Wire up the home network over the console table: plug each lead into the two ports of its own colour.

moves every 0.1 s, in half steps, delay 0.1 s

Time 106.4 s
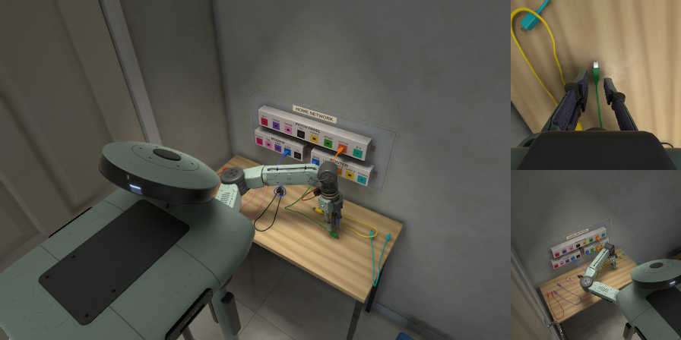C541 R557765472512598483420500441027e461721492

hold
hold
R500510500496496496497
R499520499492494494500
R499528499493496495500
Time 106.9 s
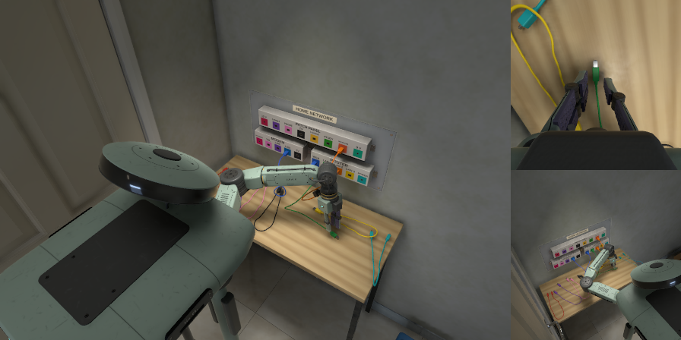C541 R557767472514597482421500439024e460724492

R500530500497498497500
R500526500
R500518500
R500510500
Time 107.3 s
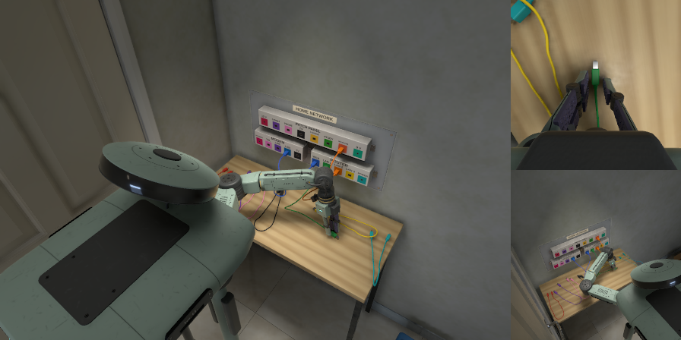C541 R557773472516597480422500438024e458727491

hold
hold
R500500500500500500476
hold
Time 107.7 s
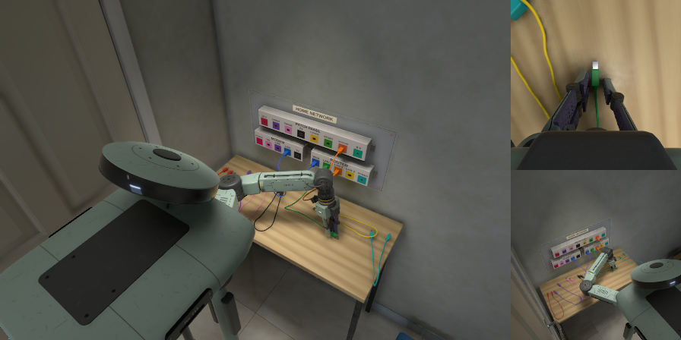C541 R557773472516597480422500438024e458728491

hold
hold
hold
hold
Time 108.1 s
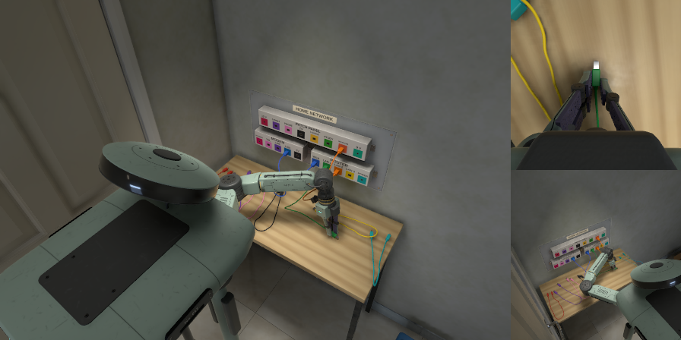C541 R557773472516597480422500438013e458728491

hold
hold
hold
hold
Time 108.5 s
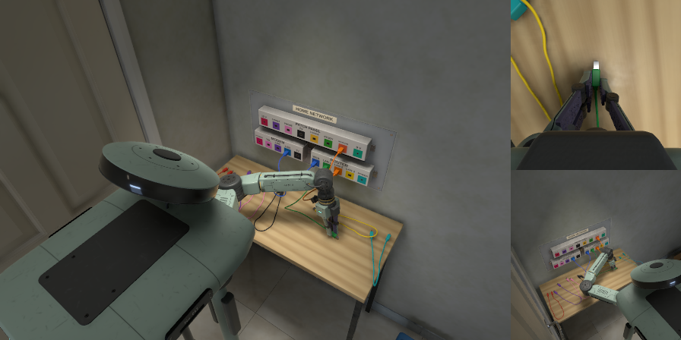C541 R557773472516597480422500438012e458728491

R500490500
R500480500
R503466497
R505454493499498499500e508474503
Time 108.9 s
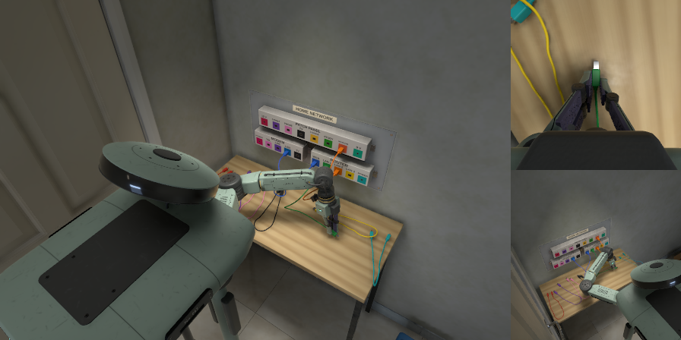C541 R557769472516597480422500438012e459726492

R501448480496492498500e496474504
R492448467493486495500
R469458450488474489500
R447466438484462485500
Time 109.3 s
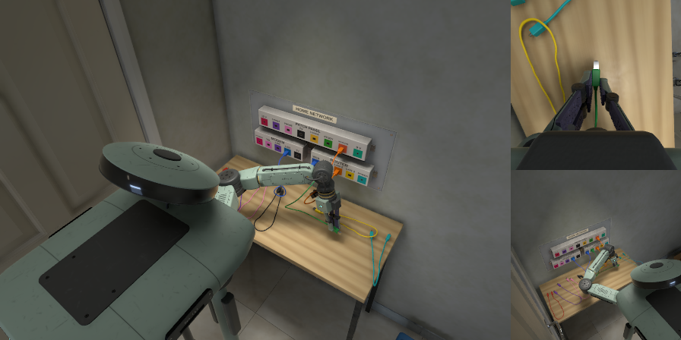C541 R555759465523595478429500429012e455723492

R424470434477454483500e386540487
R413470441470452481500e370550472
R404466465464450481500e358564453
R404460495461450484500e360566437
